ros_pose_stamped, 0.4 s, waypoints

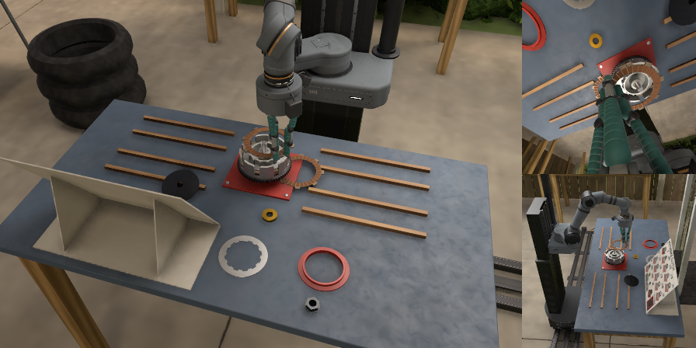R 509 -45 155, 3 2 -100, 26 -97 -2, 20. Base. Camera 1309 148 893, -68 -21 -70, -27 96 -2
pose: {position: {x: 0.5089, y: -0.0449, z: 0.1551}, orientation: {x: -0.991, y: -0.131, z: -0.014, w: 0.010}}
gripper: {position: 0.0195}
base: {forward: 0.0000, left: 0.0000, turn_left: 0.000}

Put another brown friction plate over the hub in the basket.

pose: {position: {x: 0.4790, y: -0.0661, z: 0.1127}, orientation: {x: -0.993, y: -0.120, z: -0.001, w: 0.005}}
gripper: {position: 0.0087}
